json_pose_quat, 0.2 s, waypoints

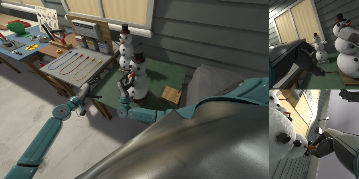R 440 -232 329, 12 -85 52, 76 42 50, 3, tips 15 34 124, 16 58 125, 7 45 63. L 521 -37 239, 15 -74 -65, -67 40 -62, 85, tips 15 3 125, 21 -97 125, 4 -96 125. Base. Head -33 54. Camera 113 -40 702, 49 -32 -81, -55 -84 0
{"right": {"position": [0.440, -0.232, 0.329], "rotation": [0.802, 0.421, 0.254, -0.338], "gripper": 0.003, "thumb": [0.015, 0.034, 0.124], "index": [0.016, 0.058, 0.125], "middle": [0.007, 0.045, 0.063]}, "left": {"position": [0.521, -0.037, 0.239], "rotation": [0.085, 0.361, -0.834, 0.410], "gripper": 0.085, "thumb": [0.015, 0.003, 0.125], "index": [0.021, -0.097, 0.125], "middle": [0.004, -0.096, 0.125]}, "base": [0.000, 0.000, 0.000], "head": [-0.577, 0.942]}

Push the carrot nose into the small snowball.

{"right": {"position": [0.446, -0.242, 0.326], "rotation": [0.812, 0.413, 0.247, -0.330], "gripper": 0.000, "thumb": [0.018, 0.054, 0.117], "index": [0.019, 0.040, 0.118]}, "left": {"thumb": [0.015, 0.003, 0.124], "index": [0.021, -0.097, 0.126]}, "head": [-0.575, 0.942]}
